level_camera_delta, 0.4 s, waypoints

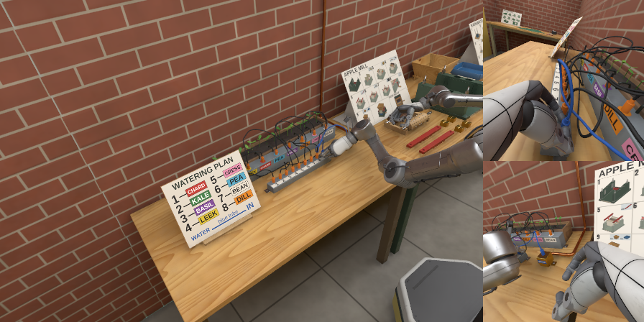R 684 877 1341, -53 68 -50, -66 4 75, 11, tips 16 31 122, 18 70 123, 7 47 80, -11 43 71. L 304 957 1278, -54 70 47, 65 -2 76, 2, tips 18 -38 122, 19 -63 123, 7 -49 67, -11 -47 60. Base. Camera 1003, -7 60 80, 99 12 0

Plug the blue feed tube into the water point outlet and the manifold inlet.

R500500501500500500499t500500500i500500500m500500500r500500500 L500510500500500499499t502478491i504521488m500500500r500501500 B500500500
